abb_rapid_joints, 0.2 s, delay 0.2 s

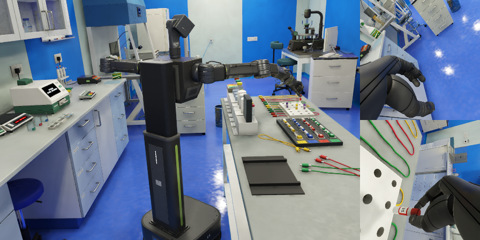R joints 91 42 -114 49 64 -37 12, 713 -470 89, 9 -55 -83, 99 14 1, 3, tips 13 27 104, 13 49 106, 6 37 55, -8 34 50, -18 33 45. L joints 79 126 -87 133 57 -62 66, 282 533 134, 0 0 -100, -67 -74 0, 36, tips 13 -15 105, 20 -64 105, 6 -64 105, -8 -34 55, -18 -33 50. Torso joints 745. Base. Camera -1220 -1184 614, 69 64 -32, 66 -75 -6
T_ROB_R: MoveAbsJ [91.4,41.6,-114.4,49.0,64.2,-36.9,11.6], vmax, fine, tool0;
T_ROB_R: g_MoveTo 3.4;
T_ROB_R: Set_thumb [12.7,26.9,104.4];
T_ROB_R: Set_index [13.3,48.7,105.7];
T_ROB_R: Set_middle [5.5,37.2,55.3];
T_ROB_R: Set_ring [-8.0,34.3,49.7];
T_ROB_R: Set_little [-17.6,32.9,45.3];
T_ROB_L: MoveAbsJ [78.9,126.2,-87.2,133.2,56.6,-62.2,65.8], vmax, fine, tool0;
T_ROB_L: g_MoveTo 35.9;
T_ROB_L: Set_thumb [12.8,-15.1,104.7];
T_ROB_L: Set_index [20.0,-63.6,105.5];
T_ROB_L: Set_middle [5.7,-63.5,105.2];
T_ROB_L: Set_ring [-8.1,-34.3,54.9];
T_ROB_L: Set_little [-18.3,-33.1,49.7];
Set_torso [744.9];
Set_base [0.0,0.0,0.0];

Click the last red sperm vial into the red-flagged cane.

T_ROB_R: MoveAbsJ [99.8,64.1,-114.9,74.5,58.1,-42.0,27.7], vmax, fine, tool0;
T_ROB_R: g_MoveTo 0.0;
T_ROB_R: Set_thumb [13.8,33.6,102.6];
T_ROB_R: Set_index [14.4,41.2,103.4];
T_ROB_R: Set_middle [5.5,37.1,53.6];
T_ROB_R: Set_ring [-9.0,35.4,48.5];
T_ROB_R: Set_little [-17.6,33.9,44.5];
T_ROB_L: MoveAbsJ [78.9,126.1,-87.2,133.1,56.5,-62.3,65.8], vmax, fine, tool0;
T_ROB_L: Set_thumb [12.6,-15.1,104.9];
T_ROB_L: Set_middle [5.7,-64.4,105.5];
T_ROB_L: Set_ring [-8.2,-34.3,55.0];
T_ROB_L: Set_little [-18.1,-33.1,49.7];
Set_base [-0.1,-0.1,0.0];
